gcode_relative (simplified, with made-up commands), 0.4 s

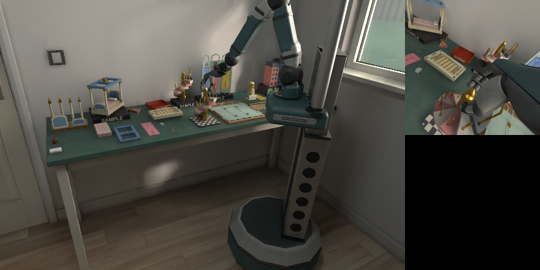R 502 -106 995, 20 24 -95, 77 -63 0, 34, tips 15 22 124, 21 72 125, 4 71 125. Base. Camera 138 1390 1479, 22 -87 -45, -97 -26 3

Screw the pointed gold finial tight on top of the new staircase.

G91 G1 X-0.3 Y0.8 Z49.0 A0.0 B0.0 C0.0 S61.8
M100 (thumb) 0.0 -13.4 0.0
M100 (index) 1.0 14.1 0.0
M100 (middle) 0.2 13.7 0.0
